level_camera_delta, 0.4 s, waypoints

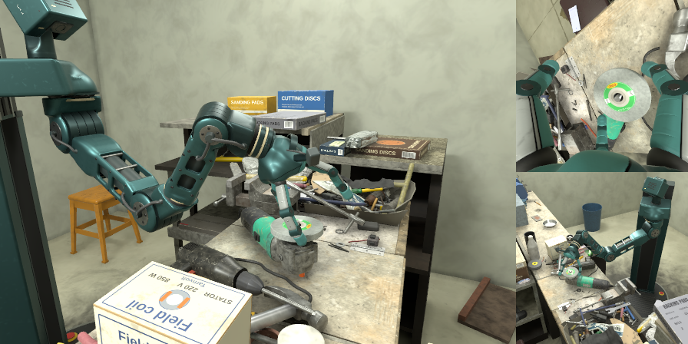R 93 242 591, 47 88 4, -88 47 -8, 132, tips 0 -78 153, 63 36 153, -63 36 154. Camera 368, -1 26 97, 100 2 0

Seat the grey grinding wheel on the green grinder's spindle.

R486442507500500500516t500494499i508505499m491505498
